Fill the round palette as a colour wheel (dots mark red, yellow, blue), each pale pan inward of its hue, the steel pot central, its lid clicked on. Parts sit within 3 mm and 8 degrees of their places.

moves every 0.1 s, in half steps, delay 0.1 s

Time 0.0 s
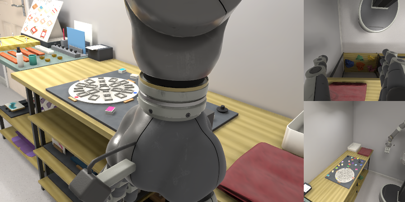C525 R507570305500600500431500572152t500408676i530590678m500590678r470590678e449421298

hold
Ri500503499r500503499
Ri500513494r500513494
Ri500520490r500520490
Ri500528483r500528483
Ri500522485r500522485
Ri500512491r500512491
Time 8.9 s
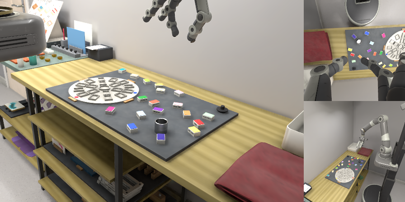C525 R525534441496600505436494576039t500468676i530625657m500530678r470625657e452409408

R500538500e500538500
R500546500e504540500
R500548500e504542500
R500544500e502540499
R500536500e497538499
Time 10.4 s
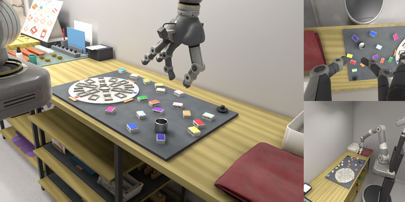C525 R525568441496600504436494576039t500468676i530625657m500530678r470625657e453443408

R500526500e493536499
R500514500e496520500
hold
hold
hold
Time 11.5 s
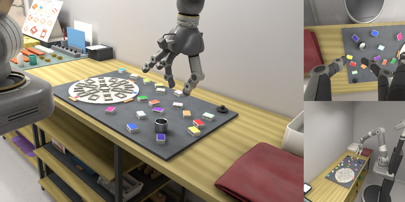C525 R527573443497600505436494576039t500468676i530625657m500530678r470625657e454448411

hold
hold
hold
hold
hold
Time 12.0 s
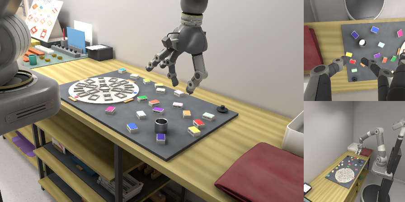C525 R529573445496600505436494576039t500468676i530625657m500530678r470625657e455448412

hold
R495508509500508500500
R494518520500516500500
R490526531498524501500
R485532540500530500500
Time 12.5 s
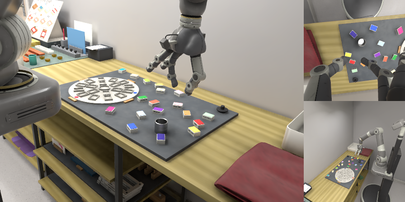C525 R528576448496600505443494582039t500468676i530625657m500530678r470625657e457449414

R482538548500534500500
R480542553501536502500
R480544553501536502500
R482544552500536500500
R480544553500536500500
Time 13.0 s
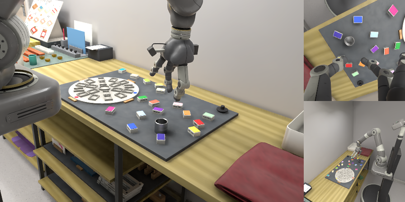C525 R522587462497600505474494596039t500468676i530625657m500530678r470625657e462452423

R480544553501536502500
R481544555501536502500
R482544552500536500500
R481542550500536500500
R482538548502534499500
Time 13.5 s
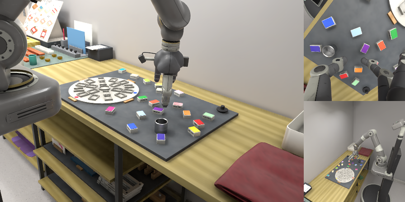C525 R517600477497600506509495599039t500468676i530625657m500530678r470625657e466458435

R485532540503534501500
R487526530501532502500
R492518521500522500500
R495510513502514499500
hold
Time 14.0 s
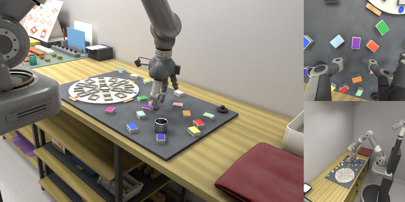C525 R514607486498600507536494593039t500468676i530625657m500530678r470625657e466461442

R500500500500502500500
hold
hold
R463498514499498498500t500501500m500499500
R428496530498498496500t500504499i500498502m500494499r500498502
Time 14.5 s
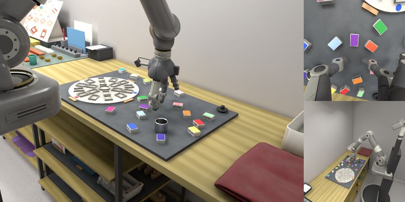C525 R513607487499600507538494592039t500468676i530625657m500530678r470625657e465460443

R428496530498500495500t500501500i500500499m500499500r500500499
R452500521498500495500t500505499i500498502m500493498r500498502
R480504509t500500501i500501499m500502500r500501499
R493502503
Rt500499500
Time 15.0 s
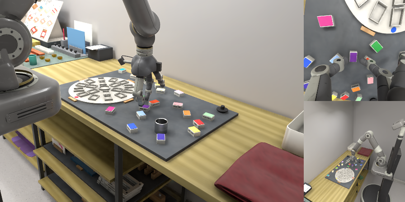C525 R499607492502600505538494593032t500471676i530624657m500526677r470624657e457458447

Rt500499500i500502498r500502498
R502502499
R500514500
R500526500
R500528500
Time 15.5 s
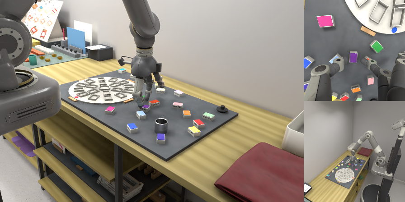C525 R499609492502600505537494593036t500470676i530622659m500528677r470622659e459460449

R499520498
R499510498
R499506498
hold
hold
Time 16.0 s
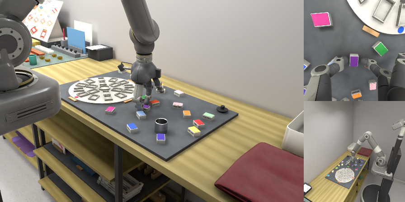C525 R499613492502600505537494593036t500470676i530623659m500528677r470623659e460461450

hold
Rt500506500i500505495m500490501r500505495
hold
Rt500505500
hold
Rt500503500m500496499
Rt500504500m500494498
Rt500505499m500492497
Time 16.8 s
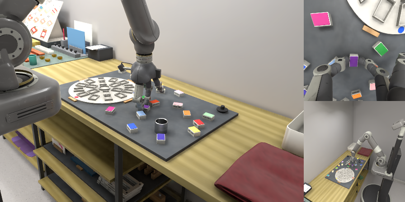C525 R499613492502600505537494593023t500474676i530624658m500520679r470624658e460461450

Rt500505498m500491496
Rt500506498m500490496
Rt500506497m500489495
hold
hold
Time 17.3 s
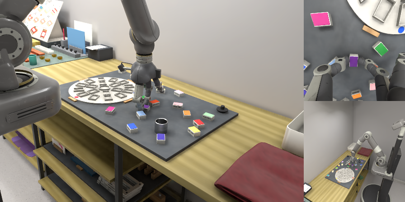C525 R499613492502600505537494593021t500474676i530624658m500519677r470624658e460461450

R500486500
R498470501500502500500
R493462503500506500500
R486458508500512500500
R476462515500522500500
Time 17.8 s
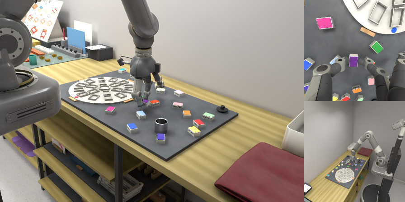C525 R497606493502600505542494591021t500474676i530624658m500519677r470624658e455457447

R465470520500528500500
R452480526500532500500
R446486531500534500500
R442492532500534500500
R440498533498534501500
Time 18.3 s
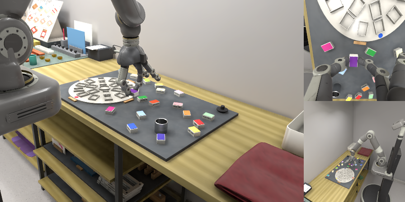C525 R484600501504600505568494573021t500474676i530624658m500519677r470624658e443453450

R440500533498534501500
R440502533500534500500
R441508531500534500500
R445512529500534500500
R455518527500532500500
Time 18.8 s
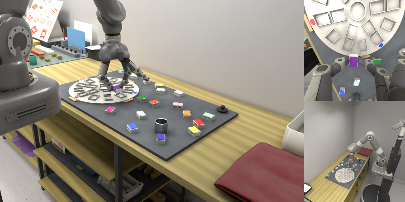C525 R468602509505600502588494546021t500474676i530624658m500519677r470624658e432454457

R465522520500528500500
R477520512503522501500
R486516508503514501500
R495510502500506500500
R498504501500502500500
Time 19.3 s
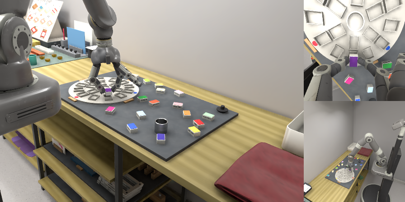C525 R462607513506600502595494530021t500474676i530624658m500519677r470624658e428457463

hold
hold
R500506500500502500500
R500514500
R500518500500502500500
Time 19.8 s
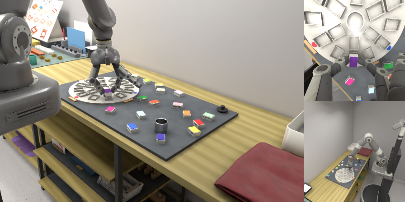C525 R462608513506600502596494528021t500474676i530624658m500519677r470624658e428458464

R500514500
R500510500
R500508500
hold
hold
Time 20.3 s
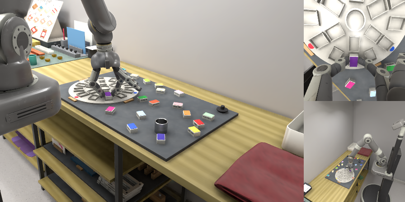C525 R462611513506600502596494528021t500475675i530624658m500519677r470624658e429459466

hold
Rt500500501i500502498m500500501r500502498
Rt500499500i500501500m500499500r500501500
R500500500t500499500m500501500
Rt500498499m500502499
R500494500t500496499i500499501m500504499r500499501
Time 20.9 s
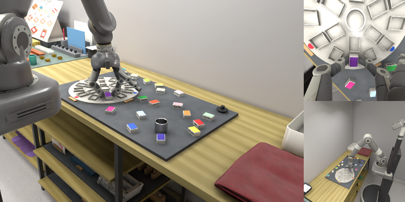C525 R462611513506600502596494528024t500473676i530623658m500521678r470623658e429459465

R500488500t500493500i500499501m500509500r500499501
R504476494t500495501i500501500r500501500
R508466483500498500500t500498501
R517464464
R527468442500496500500
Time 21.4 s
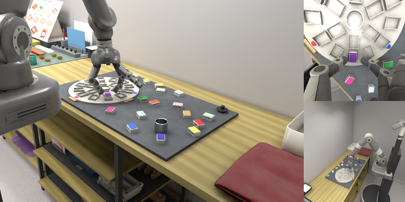C525 R463605510506600502596494529039t500468676i530624658m500529678r470624658e428455459

R535476425500494500500i500501499r500501499
R541484414
R544492408498496501500t500499500
R545496405498494501500i500502498r500502498
R545500404
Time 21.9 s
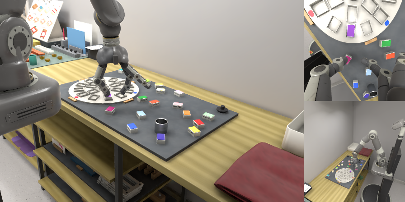C525 R474600487505600503594494533039t500468676i530623659m500530678r470623659e434448444

R543504404499496498500
R541508410499494498500
R540514417498496501500i500503497r500503497
R535520427498496501500
R529524441
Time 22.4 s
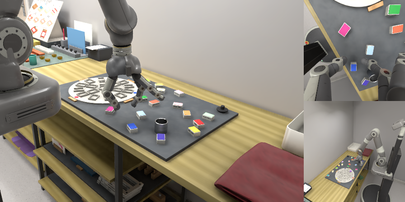C525 R486602462505600503593494537039t500467676i530623659m500530678r470623659e442447435

R518522461497498499500
R510518478499498498500
R505512491500498500500
hold
hold
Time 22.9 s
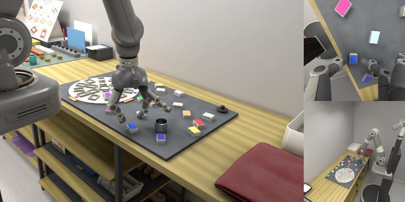C525 R489607455505600503592494540039t500467676i530622659m500530678r470622659e447449435

hold
R500514500
R500528500
R500528500
R500518500
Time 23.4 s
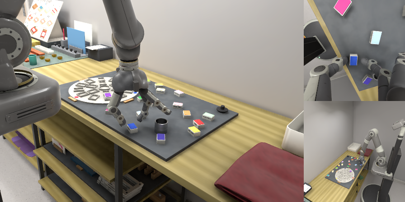C525 R489611455505600502592494540039t500467676i530622659m500530678r470622659e451451437

R497510499
R500504500
hold
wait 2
Rt500508500i500505495m500490501r500505495
hold
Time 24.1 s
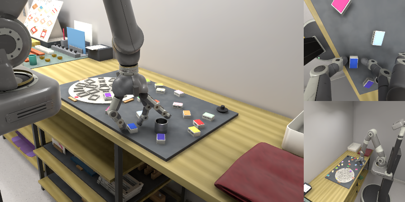C525 R489613455505600503592494540039t500467676i530622659m500530678r470622659e453452438

Rm500490500
hold
Rt500502500m500496499
Rt500503500m500495499
Rt500504499m500493498
